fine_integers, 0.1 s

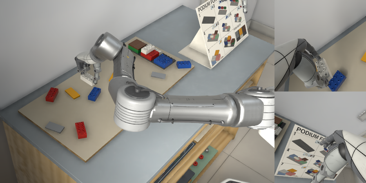R 610 -176 299, 0 0 -100, 100 0 0, 104, tips 9 -10 133, 25 112 135, 7 113 135, -11 113 131. L 663 511 105, 0 0 -100, -95 -32 0, 39, tips 12 -11 134, 16 -86 135, 7 -48 68, -11 -45 61. Base. Camera -295 985 979, 60 -45 -66, -54 -84 9
61021,-17617,29909,-22205,-22212,48,10370,876,-996,13307,2490,11225,13492,653,11269,13534,-1139,11308,13134,66261,51110,10464,-25467,18342,23,3932,1212,-1122,13403,1618,-8557,13536,691,-4791,6827,-1065,-4540,6084,0,0,0

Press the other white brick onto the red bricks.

60987,-17602,29930,-22204,-22214,37,10370,877,-993,13308,2491,11221,13493,655,11266,13535,-1140,11305,13136,67403,45873,10447,-23341,21032,-92,2389,1310,-2810,13213,1743,-7001,13337,689,-4781,6813,-1064,-4643,6025,-7,2,-1
